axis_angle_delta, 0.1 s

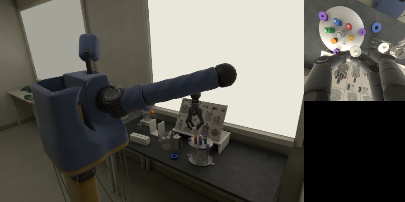R 686 -306 251, -1 1 -100, -40 92 1, 10, tips 0 -20 175, 15 25 178, -15 -1 175. Base. Camera -449 -1109 954, 63 71 -33, 73 -68 -6

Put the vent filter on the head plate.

position: 1.1 -3.0 -0.1; rotation: -0.54 -0.07 -0.84 1.2; gripper: 0.0; thumb: 0.0 1.3 -0.4; index: 0.0 -2.4 -0.9; middle: 0.0 0.2 0.1
base: 0.0 0.0 0.0
